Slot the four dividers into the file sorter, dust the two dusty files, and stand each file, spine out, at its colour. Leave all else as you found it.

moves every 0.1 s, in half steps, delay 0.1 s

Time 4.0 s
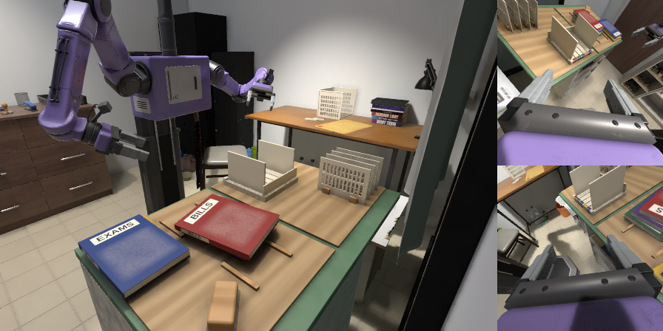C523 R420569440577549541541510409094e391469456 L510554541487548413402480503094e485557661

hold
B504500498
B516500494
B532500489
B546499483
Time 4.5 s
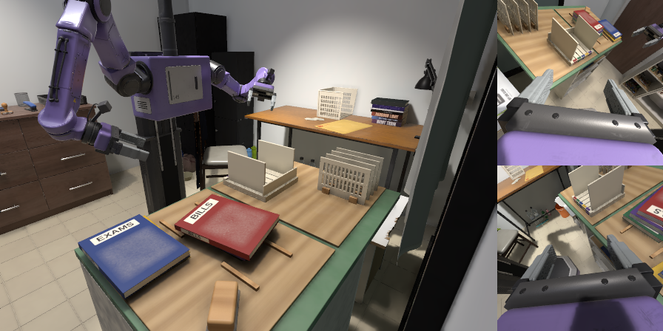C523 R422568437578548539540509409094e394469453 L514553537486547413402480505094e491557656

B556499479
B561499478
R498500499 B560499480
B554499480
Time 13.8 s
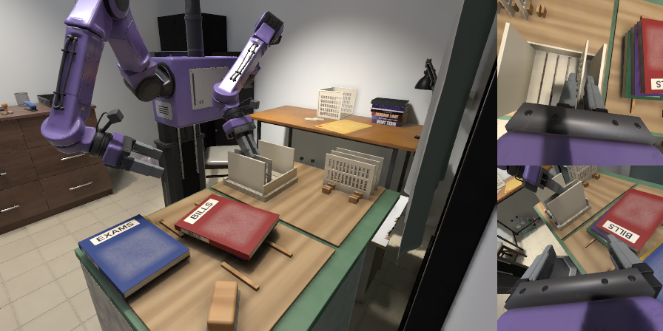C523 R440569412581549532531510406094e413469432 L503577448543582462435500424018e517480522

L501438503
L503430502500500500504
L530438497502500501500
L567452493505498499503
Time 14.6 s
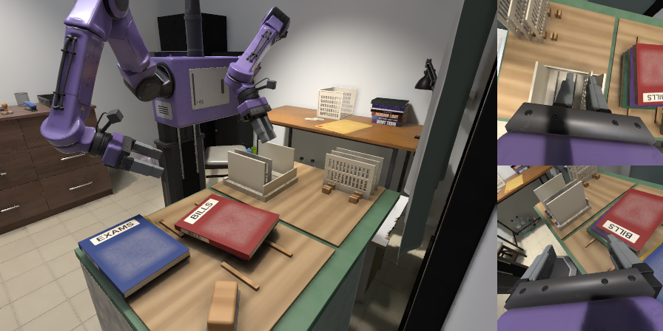C523 R440569412581549532531510406094e413469432 L521563446543583466435503424025e527476532

L658520489
L659518490
L659516490
L658514489497502498500
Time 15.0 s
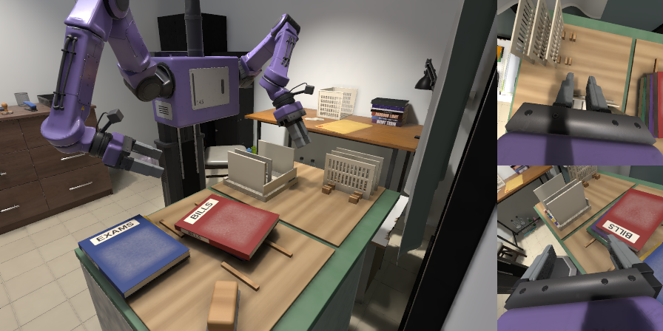C523 R440569412581549532531510406094e413469432 L549567443544584468436504423025e537483535

L646514489495504497500
L630514489493504496500
L589510491
L548506494
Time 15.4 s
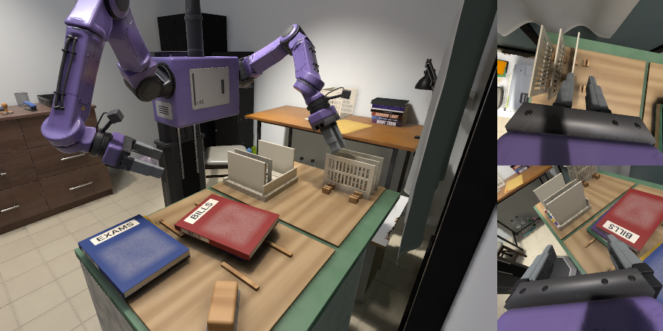C523 R440569412581549532531510406094e413469432 L574569442544583465435503424025e545491538

hold
hold
hold
hold
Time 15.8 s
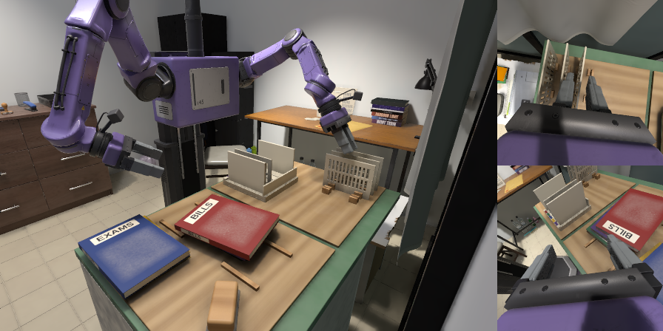C523 R440569412581549532531510406094e413469432 L577570441545582465434503425025e545492538

hold
L500514496
L502530492
L502548492
L503550495498500499500
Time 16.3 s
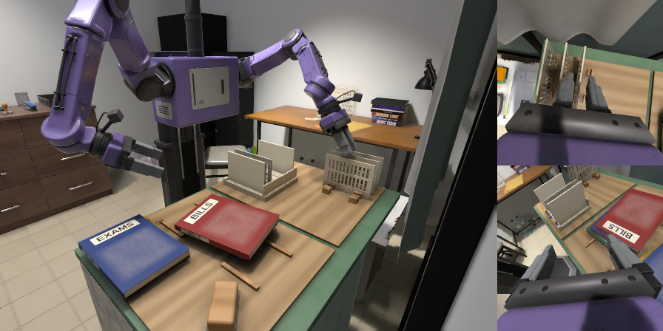C523 R440569412581549532531509406094e413469432 L578573440545582465434503425025e545495536

L501536498
hold
hold
L500500500500500500475
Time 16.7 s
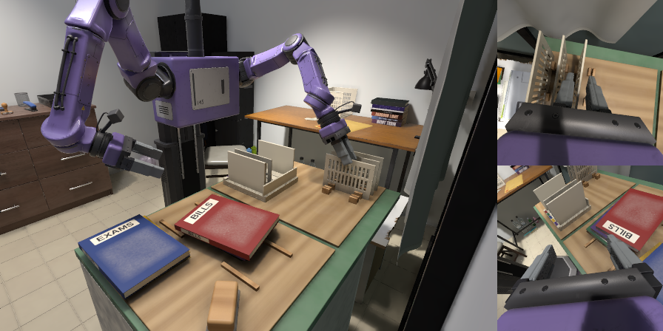C523 R440569412581549532531510406094e413469432 L578579440545582464434503425025e546497535

hold
hold
hold
hold
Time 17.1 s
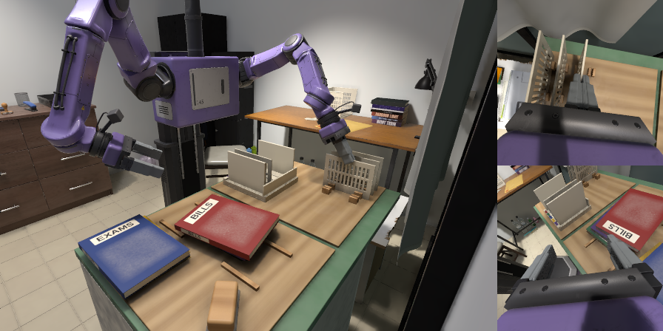C523 R440569412581549532531510406094e413469432 L578579440545582464434503425003e546497535

hold
L500474500
L500450500
L500428500e491462515
L492424502
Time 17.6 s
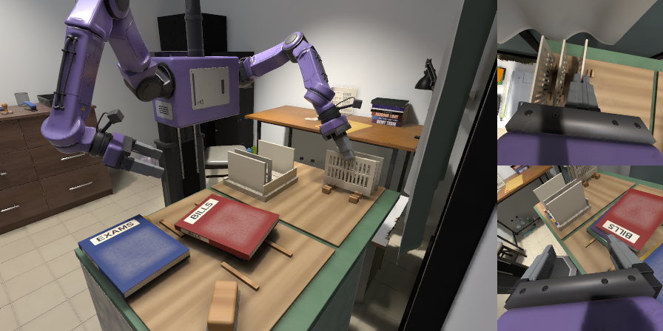C523 R440569412581549532531510406094e413469432 L578572440545582464434503425003e545494536

L453428505498494503500
L407438507498490508500
L366458513498490511500
L348478516499492509500
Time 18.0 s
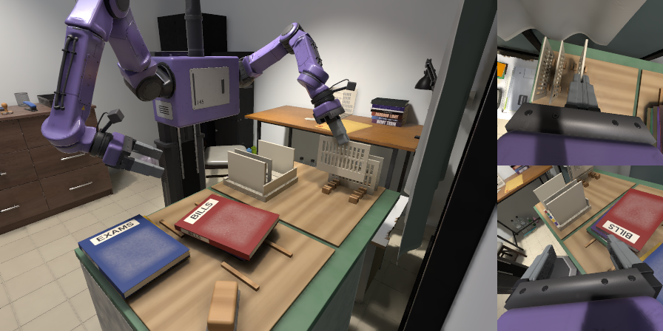C523 R440569412581549532531510406094e413469432 L566561441544583465438500422003e541485538

L342494522
L342498527
L346496532502500501500e445456491
L346492536503502499500e442456491
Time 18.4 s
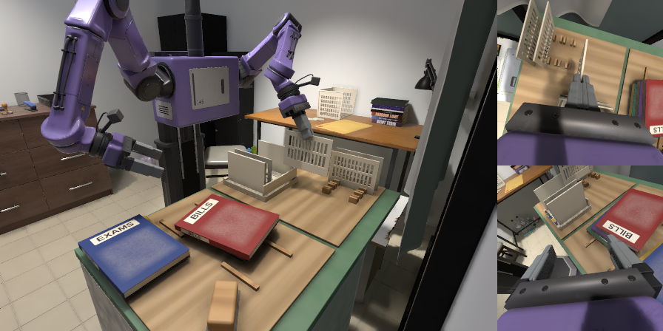C523 R440569412581549532531510406094e413469432 L539560445543583465439498421003e533477537

L348492540503506499500e441460490
L356494542502508497500
L382506537499508497500
L413526529498506496500
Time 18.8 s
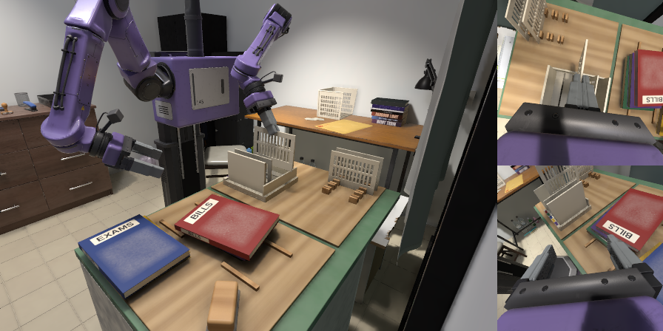C523 R440569412581549532531510406094e413469432 L514558452543583464436500423003e523470536

L450562517
L477586507
L495574501500502500500
hold
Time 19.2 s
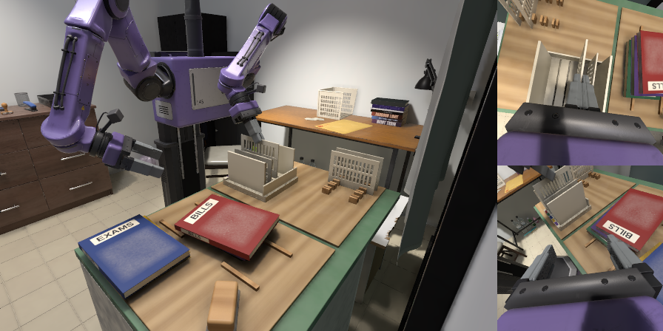C523 R440569412581549532531510406094e413469432 L508570454543582463435500424003e521474530

hold
hold
hold
L500500500
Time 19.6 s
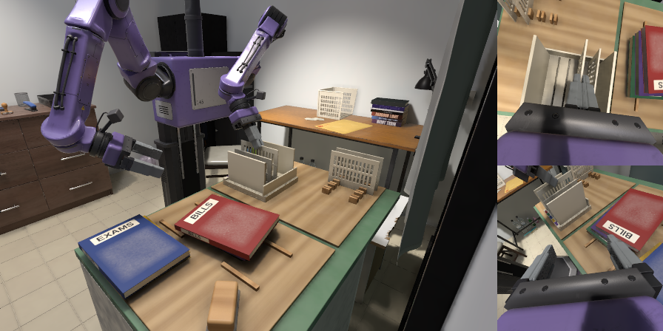C523 R440569413581549532531509406094e413469432 L507572454543582462434500424003e521474529

L503504499
L502508501
L502510501498500499500
L499512502
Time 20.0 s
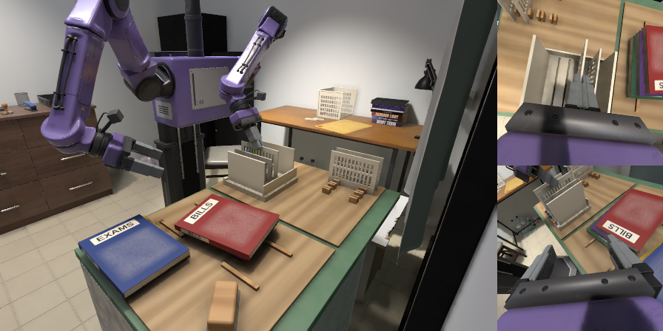C523 R440569412581549532531510406094e413469432 L508573454543582462434500425003e521475529

L500512500
L500512500
L500512500
L500512500
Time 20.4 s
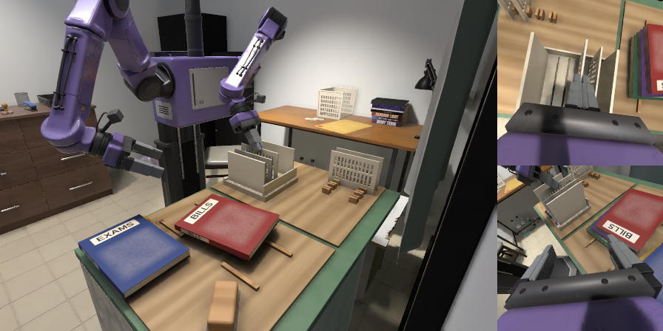C523 R440569412581549532531510406094e413469432 L508575454543582462434500424003e521476528

L500512500
L500510500
L500510500
L500510500
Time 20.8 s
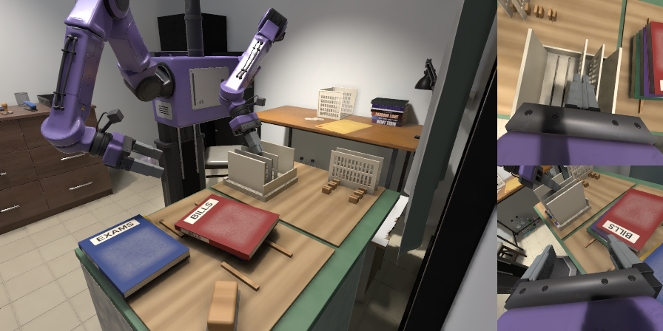C523 R440569412581549532531510406094e413469432 L508577454543582462434500424003e520477526

hold
hold
L501504503
hold
hold
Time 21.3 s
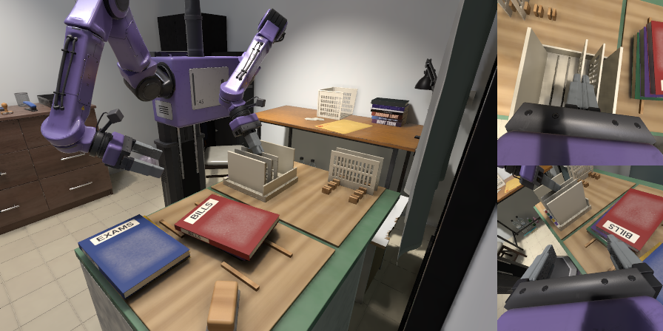C523 R440569412581549532531510406094e413469432 L508577454543582462434499424003e521477526

L500500500
hold
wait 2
L500500500500500500515
hold
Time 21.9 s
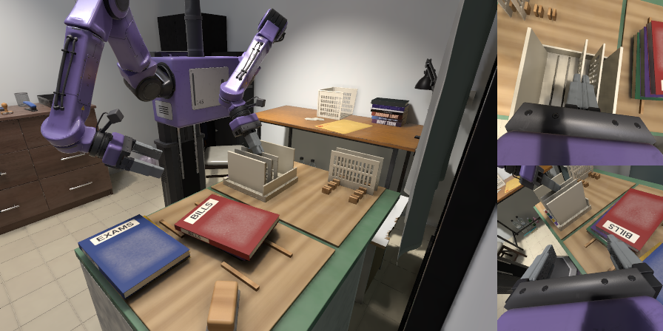C523 R440569412581549532531510406094e413469432 L508577454544582462434500424003e520477526

hold
hold
L500498500
L501482503
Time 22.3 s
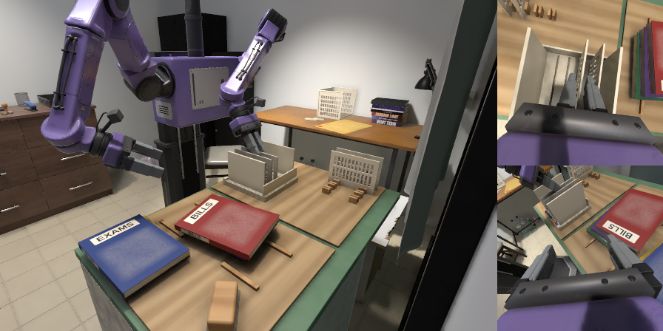C523 R440569412581549532531510406094e413469432 L508577454544582462434500424018e520477526

L501458503
L501438503
L503430499500498500504
L530438497503498499500
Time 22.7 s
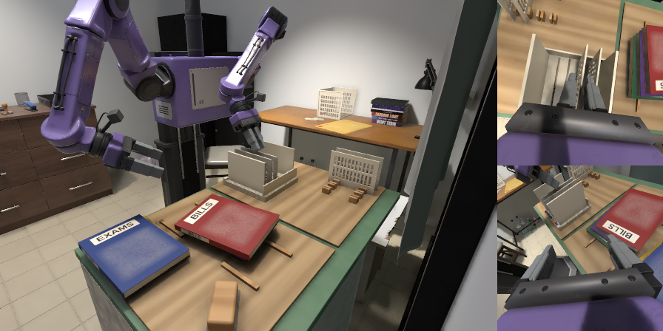C523 R440569412581549532531510406094e413469432 L508570454544582462434500425019e521473531

L570454493505496499503
L614478489507496500500
L643498487507498500500
L658514489507498500500e555524526
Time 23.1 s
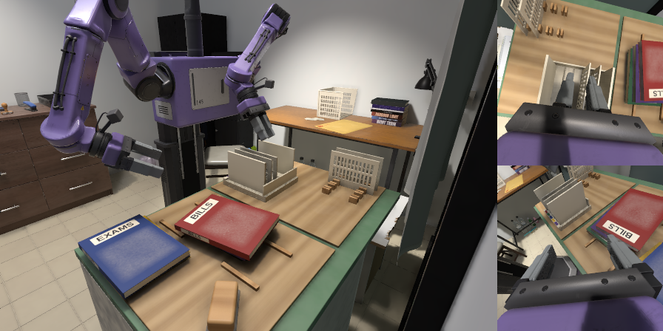C523 R440569412581549532531510406094e413469432 L524563452544583466436503423025e528473537

L661520491505498499500
L660520493
L660516493503500499500
L660516493
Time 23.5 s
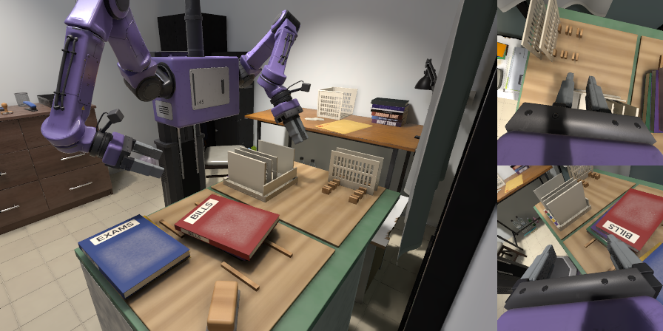C523 R440569412581549532531510406094e413469432 L548566451545584468437505423025e538479540

L661514491498502499500
L650514491495502497500
L633514491493504496500
L590512493493504496500
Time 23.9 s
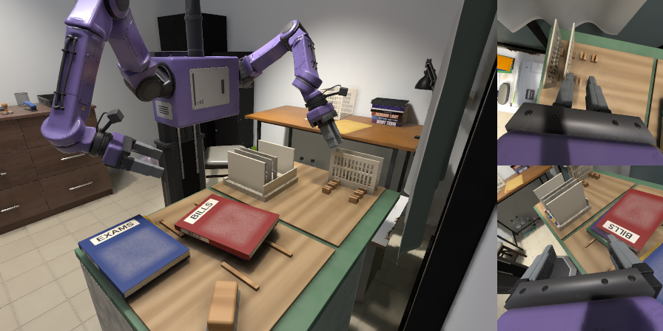C523 R440569412581549532531510406094e413469432 L578569449545583467436504424025e546488543

L547506495
hold
hold
L498498499
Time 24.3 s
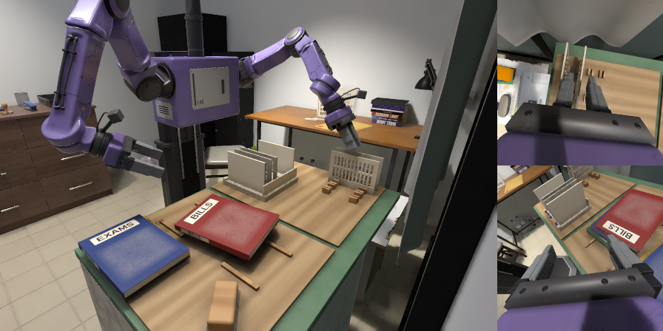C523 R440569412581549532531510406094e413469432 L584570449545582465435504424025e548490544

hold
hold
L503516495
L506532490
L506548490497500501500
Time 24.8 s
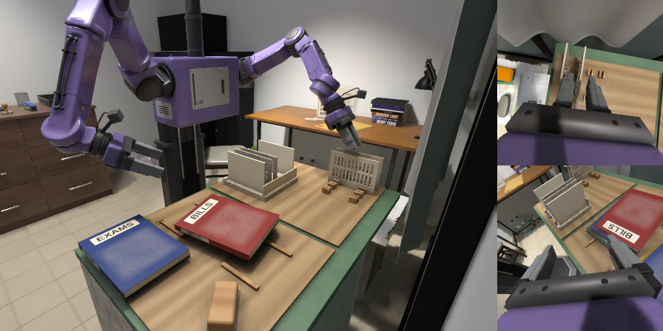C523 R440569413581549532531509406094e413469432 L584572448545582465435504424025e548492543

L505550496
L502536501
L499518502500500500500
hold
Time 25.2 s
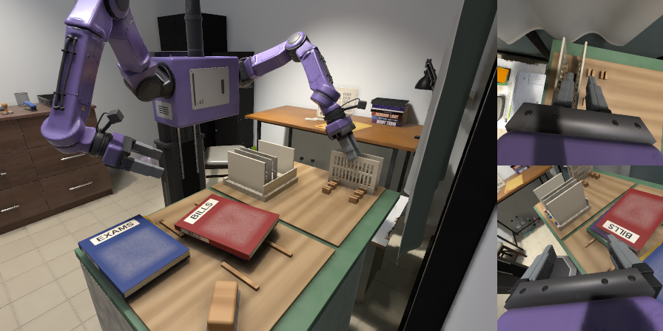C523 R440569412581549532531510406094e413469432 L585578447545582464435503424025e549495541

L498500499500500500475
hold
hold
hold
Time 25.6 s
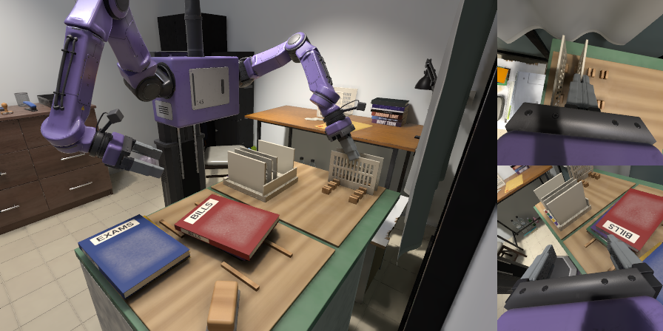C523 R440569412581549532531510406094e413469432 L585579447545582464435503424003e549495541

hold
L500500500
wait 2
L500474500
L500450500e490472508
L500428500
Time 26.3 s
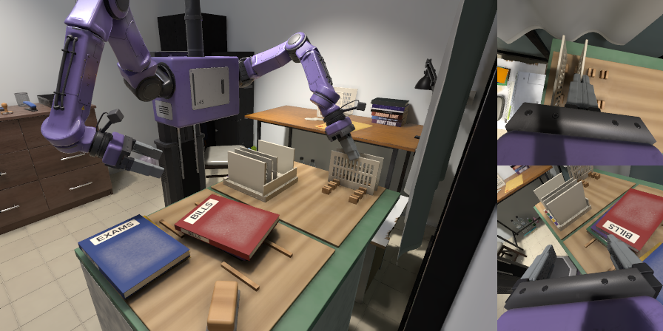C523 R440569412581549532531510406094e413469432 L585577447545582464435503424003e549494542

L495422501
L470408508502498501500
L440398515504496505500
L407396519503496507500
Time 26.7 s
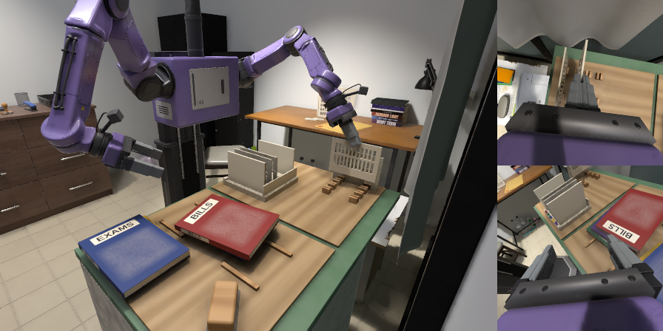C523 R440569412581549532531510406094e413469432 L582563448545582464435503424003e546485546

L387406521503494507500
L374424520503494507500
L367442521503492507500
L358464520501494505500
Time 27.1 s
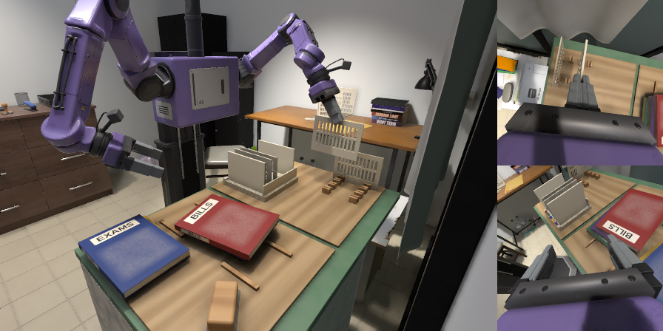C523 R440569412581549532531510406094e413469432 L563547451543584467437501422003e539474550

L352484521500494504500
L352508521e451464492
L357528522497498501500e453470481
L366552522497502498500e455480471
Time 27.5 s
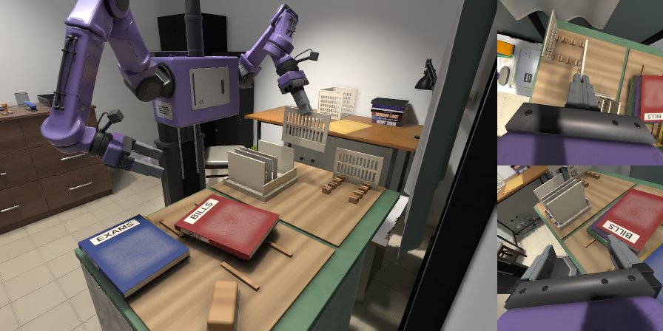C523 R440569412581549532531510406094e413469432 L535545455543585468440500420003e530468549

L375570523496506495500e459490464
L396580522496510495500e463498457
L419584519498512496500
L451594512
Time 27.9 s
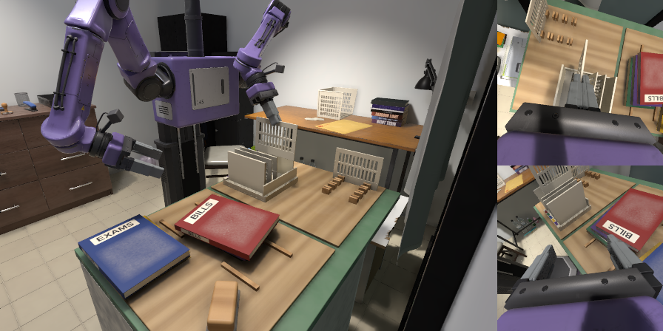C523 R440569412581549532531510406094e413469432 L517556459544582464437500422003e523467542

L477602507
L495578501500502500500
hold
hold
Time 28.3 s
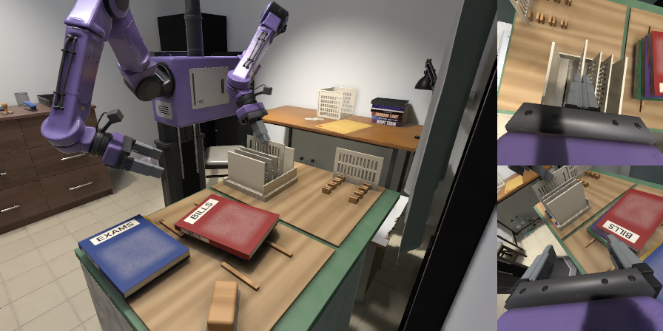C523 R440569412581549532531510406094e413469432 L513572460543582463435500424003e522471534

hold
L501498503
L502500501
L502504501
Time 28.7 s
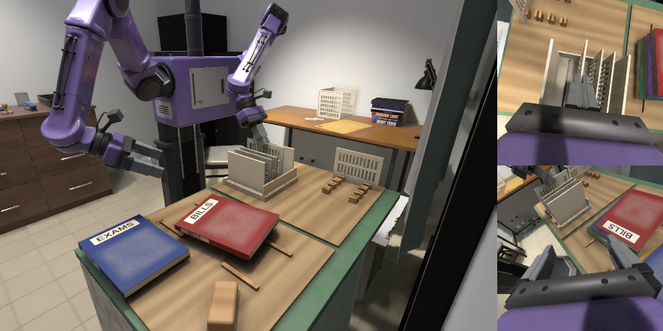C523 R440569412581549532531509406094e413469432 L513572460543582463435500424003e523471534

L502508501
L499510502
L500512500498500499500
L500512500
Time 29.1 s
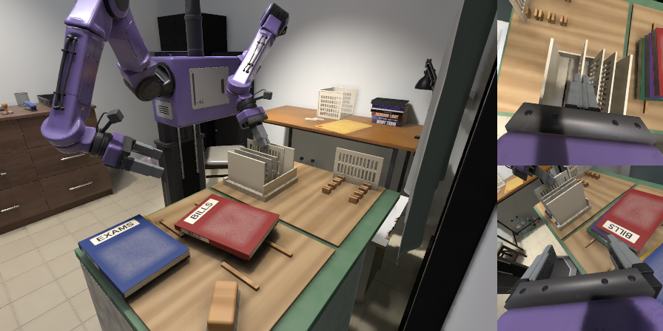C523 R440569412581549532531510406094e413469432 L513573460543582463435500424003e523472533

L500512500
L500510500
L500510500
L500510500
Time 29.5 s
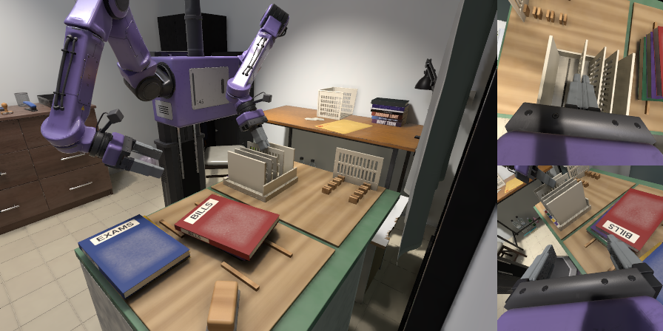C523 R440569412581549532531510406094e413469432 L513575460543582462435500424003e522473532

L499512502
L499512502
L502512501
L502508501
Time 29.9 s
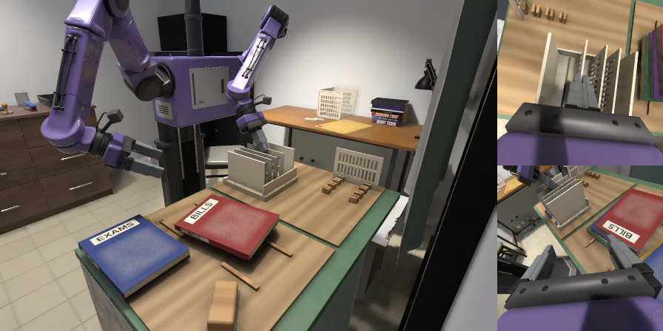C523 R440569412581549532531510406094e413469432 L513577460544582462435500424003e522474531

hold
hold
L501500498
hold
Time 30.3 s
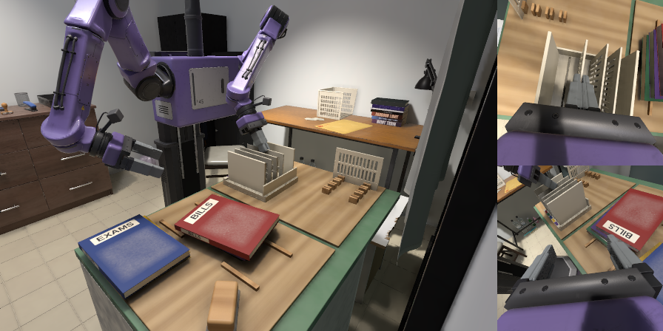C523 R440569412581549532531509406094e413469432 L513577460544582462435500424003e522474531

hold
hold
hold
L502500501500500500515
hold
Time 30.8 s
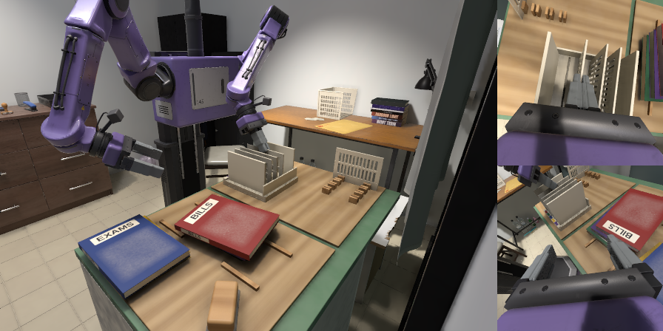C523 R440569412581549532531510406094e413469432 L513577460544582462435500424017e522474531

hold
L500500500
L500494500
L500472500
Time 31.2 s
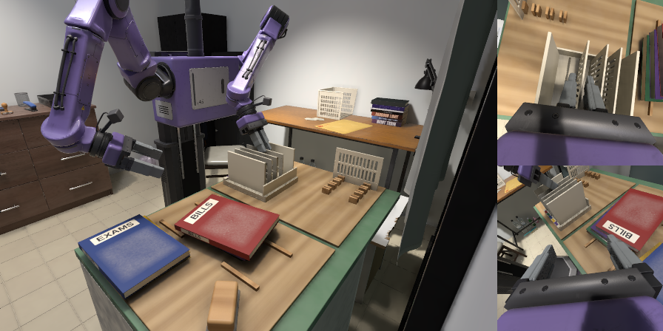C523 R440569412581549532531510406094e413469432 L513577460544582462435500424018e522474531

L500450500
L499434502
L512432500502500501504
L548444498504498500500
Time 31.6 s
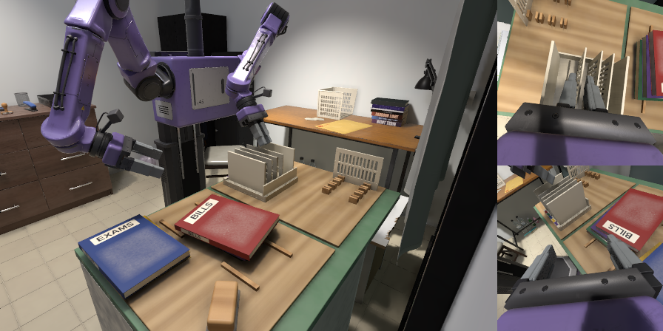C523 R440569412581549532531510406094e413469432 L513568460544582462435500424022e523470537

L590460493507496500503
L629486491507496500500e545510534
L651506490506498501500e553522529
L660518493506498501500
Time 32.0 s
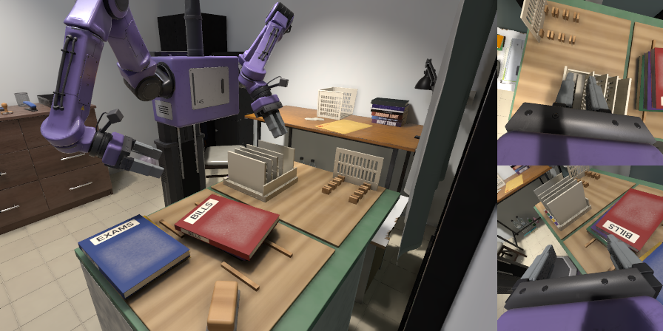C523 R440569412581549532531510406094e413469432 L532563458544583466436503423025e531471543

L664520495
L663520497
L664518495501500498500
L664516495499502497500
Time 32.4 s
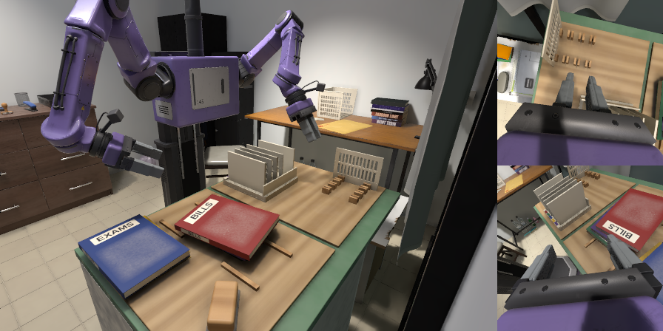C523 R440569412581549532531510406094e413469432 L560567457543584469436504423025e541478547

L661512496498502496500
L646514494494504494500
L621512493494504494500
L574510493
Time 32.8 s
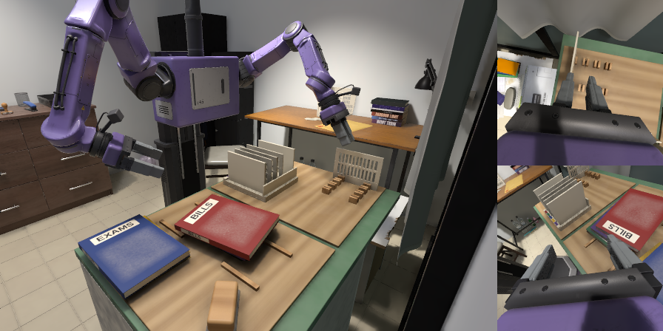C523 R440569412581549532531510406094e413469432 L588570456545583466435504424025e549487549

hold
hold
L498496499
L500498500498500499500
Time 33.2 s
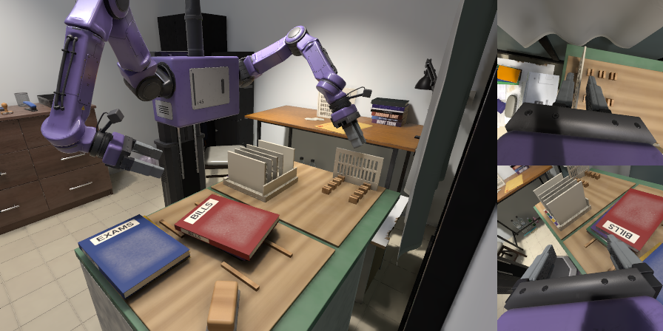C523 R440569412581549532531510406094e413469432 L590570456545582465435504424025e550489549

hold
hold
L502516497498500499500
L504532493
